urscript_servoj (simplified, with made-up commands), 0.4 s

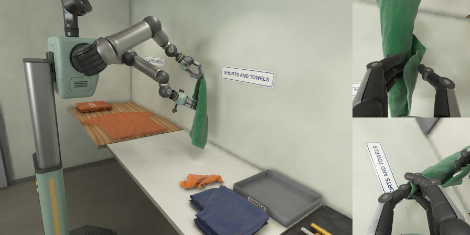R joints 120 -4 -126 64 -81 -11 10, 765 -133 562, 65 -50 -57, -46 34 -82, 0, tips 0 -2 142, 23 -4 143, 0 13 149, -23 -3 143. L joints 90 -11 -112 67 -61 -56 81, 725 -105 371, 90 7 -43, -8 100 0, 27, tips 0 23 144, 23 -22 146, 0 -21 146, -23 -22 146. Torso joints 936. Base. Camera -178 -1239 722, 55 78 -30, 83 -56 5
right: servoj([2.0946, -0.0767, -2.2003, 1.1190, -1.4068, -0.1889, 0.1815])
right: rq_move(255)
right: set_thumb([0.000, -0.002, 0.142])
right: set_index([0.023, -0.004, 0.143])
right: set_middle([0.000, 0.013, 0.149])
right: set_ring([-0.023, -0.003, 0.143])
left: servoj([1.5739, -0.1998, -1.9575, 1.1697, -1.0616, -0.9785, 1.4058])
left: rq_move(201)
left: set_thumb([0.000, 0.023, 0.144])
left: set_index([0.023, -0.022, 0.146])
left: set_middle([0.000, -0.021, 0.146])
left: set_ring([-0.023, -0.022, 0.146])
set_torso([0.936])
set_base([0.000, 0.000, 0.0000])

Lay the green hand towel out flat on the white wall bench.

right: set_thumb([0.000, 0.010, 0.136])
right: set_middle([0.000, -0.005, 0.142])
right: set_ring([-0.023, -0.005, 0.142])
left: servoj([1.5740, -0.1943, -1.9565, 1.1792, -1.0654, -0.9825, 1.4103])
left: rq_move(222)
left: set_thumb([0.000, 0.019, 0.144])
left: set_index([0.023, -0.016, 0.146])
left: set_middle([0.000, -0.015, 0.146])
left: set_ring([-0.023, -0.015, 0.146])
set_base([0.000, 0.000, -0.0001])
